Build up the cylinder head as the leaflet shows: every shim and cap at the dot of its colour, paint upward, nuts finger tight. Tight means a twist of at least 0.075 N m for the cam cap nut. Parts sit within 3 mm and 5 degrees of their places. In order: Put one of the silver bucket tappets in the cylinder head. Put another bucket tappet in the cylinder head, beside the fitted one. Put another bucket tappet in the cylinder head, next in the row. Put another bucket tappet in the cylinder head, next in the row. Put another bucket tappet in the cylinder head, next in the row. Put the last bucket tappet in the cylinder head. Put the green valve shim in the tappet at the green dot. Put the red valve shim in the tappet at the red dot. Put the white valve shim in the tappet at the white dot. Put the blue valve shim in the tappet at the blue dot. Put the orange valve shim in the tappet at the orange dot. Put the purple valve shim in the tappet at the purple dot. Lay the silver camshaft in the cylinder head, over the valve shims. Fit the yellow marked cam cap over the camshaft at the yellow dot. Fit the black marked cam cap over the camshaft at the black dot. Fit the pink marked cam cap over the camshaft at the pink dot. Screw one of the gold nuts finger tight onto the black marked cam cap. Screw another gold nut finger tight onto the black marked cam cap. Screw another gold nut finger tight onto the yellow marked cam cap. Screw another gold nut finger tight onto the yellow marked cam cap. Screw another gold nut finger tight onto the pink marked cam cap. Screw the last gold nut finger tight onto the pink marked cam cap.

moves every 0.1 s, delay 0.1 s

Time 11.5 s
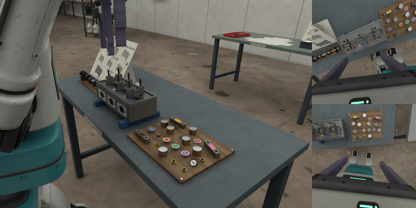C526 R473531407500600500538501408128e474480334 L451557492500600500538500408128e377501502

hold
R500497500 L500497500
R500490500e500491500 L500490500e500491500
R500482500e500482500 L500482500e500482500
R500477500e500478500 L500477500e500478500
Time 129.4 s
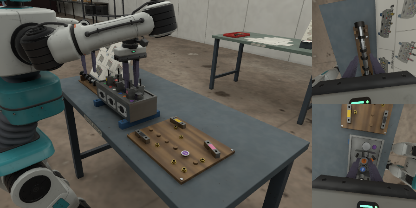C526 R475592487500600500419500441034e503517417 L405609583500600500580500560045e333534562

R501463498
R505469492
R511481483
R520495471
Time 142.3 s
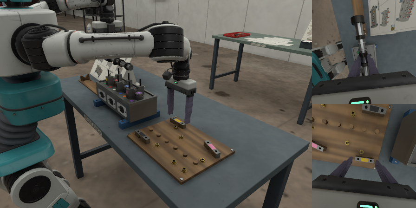C526 R526620463500600500439501579090e507529394 L448575525499600501581500559024e377516553

L527501463e531498479
L518511474e520505487
L509520486e510511496
L503521496e503511501
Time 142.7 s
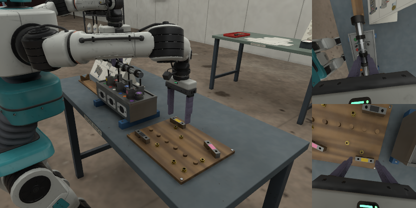C526 R526619463500600500439500579090e507529394 L458581510499600501581500559024e392517545

L501516500e499508503
L499507500e498505503
Le498501502
L500496499
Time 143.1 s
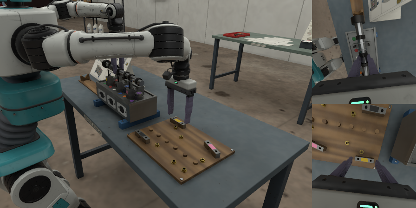C526 R526619463500600500439500579090e507529394 L458586510500600501581500559024e392520545

hold
hold
L500496500499500499500
hold
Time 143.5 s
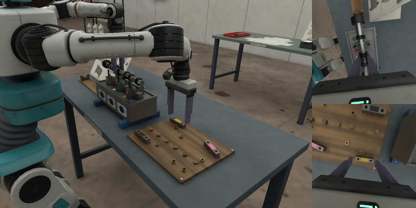C526 R526620463500600500439500579090e507529394 L458586510500600500581500559024e392520545

hold
L499497499
hold
hold
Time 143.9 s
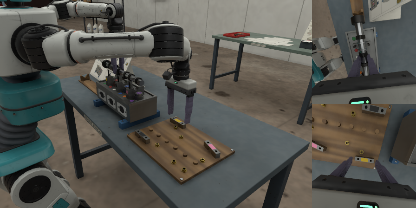C526 R526620463500600500439500579090e507529394 L458586510500600500581500559024e392520545

hold
L500502498498500499500
L500508498497500498500
L499510498
L500507499
